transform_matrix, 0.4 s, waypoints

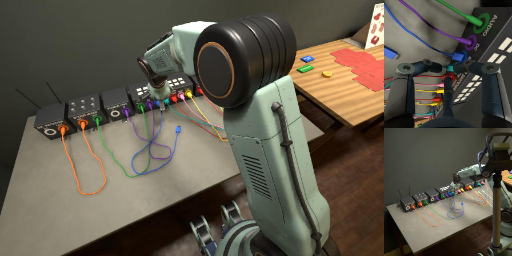R 599 91 95, 34 -6 -94, 92 -19 34, 24, tips 0 -21 133, 17 10 132, -17 10 133. Base. Camera 49 180 589, 56 -25 -79, -41 -91 0
matrix: 0.195 0.922 0.335 0.599 0.981 -0.187 -0.057 0.091 0.010 0.340 -0.940 0.095; gripper: 0.024; thumb: 0.000 -0.021 0.133; index: 0.017 0.010 0.132; middle: -0.017 0.010 0.133
base: 0.000 0.000 0.000

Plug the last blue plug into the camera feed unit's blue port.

matrix: 0.471 0.853 0.227 0.488 0.882 -0.457 -0.111 0.067 0.009 0.253 -0.967 0.079; gripper: 0.023; thumb: 0.000 -0.020 0.133; index: 0.017 0.010 0.133
